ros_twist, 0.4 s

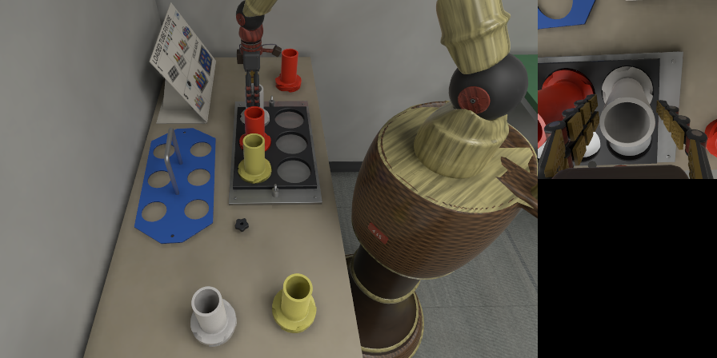R 148 -642 137, 0 0 -100, -57 -83 0, 84. Base. Camera 700 205 895, -38 -51 -77, -81 59 1

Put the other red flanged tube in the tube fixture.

twist: {linear: {x: -0.020, y: -0.008, z: 0.138}, angular: {x: 0.00, y: 0.00, z: 0.00}}
gripper: {position: 0.095}
cmd_vel: {linear: {x: 0.000, y: 0.000}, angular: {z: 0.000}}
